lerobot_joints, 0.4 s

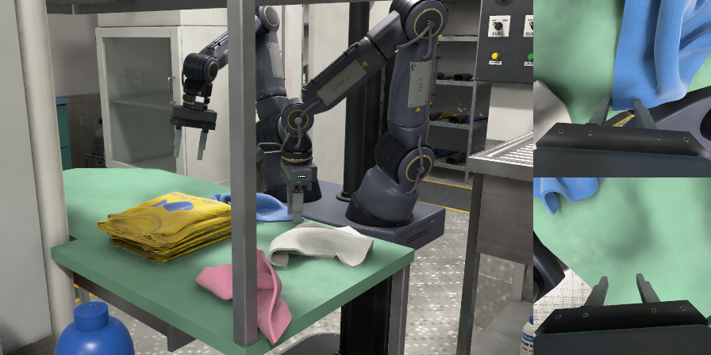R joints -3 -9 1 124 -30 61 -44, 323 -277 962, 15 -9 -98, 85 -50 18, 51. L joints -22 20 10 125 -22 49 10, 304 72 874, -5 -6 -100, -61 -79 7, 43. Torso joints 435. Base. Camera 1203 827 1267, -71 -66 -26, -68 73 0
{"right_j1.pos": -3.2, "right_j2.pos": -9.2, "right_j3.pos": 0.7, "right_j4.pos": 124.1, "right_j5.pos": -29.6, "right_j6.pos": 60.9, "right_j7.pos": -43.6, "right_grip.pos": 46, "left_j1.pos": -21.7, "left_j2.pos": 19.8, "left_j3.pos": 9.7, "left_j4.pos": 125.1, "left_j5.pos": -21.7, "left_j6.pos": 48.7, "left_j7.pos": 10.5, "left_grip.pos": 39, "t1.pos": 435.5, "forward.pos": 0.0, "left.pos": 0.0, "turn_left.pos": 0.0}

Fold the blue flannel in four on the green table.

{"right_j1.pos": -3.2, "right_j2.pos": -9.2, "right_j3.pos": 0.8, "right_j4.pos": 124.1, "right_j5.pos": -29.6, "right_j6.pos": 61.0, "right_j7.pos": -43.6, "right_grip.pos": 46, "left_j1.pos": -21.7, "left_j2.pos": 20.1, "left_j3.pos": 9.5, "left_j4.pos": 125.3, "left_j5.pos": -21.9, "left_j6.pos": 48.2, "left_j7.pos": 10.6, "left_grip.pos": 29, "t1.pos": 435.1, "forward.pos": 0.3, "left.pos": 0.3, "turn_left.pos": 0.0}
